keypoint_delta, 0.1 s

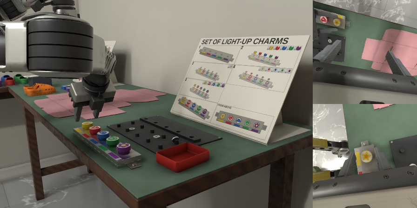R -209 210 819, -35 77 53, 83 0 55, 46. L -281 30 938, 0 100 0, -55 0 84, 110. Base. Camera 1051, -1 22 98, 100 3 0

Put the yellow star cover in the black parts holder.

R499516502500501500500500500 L500500500 B500500500
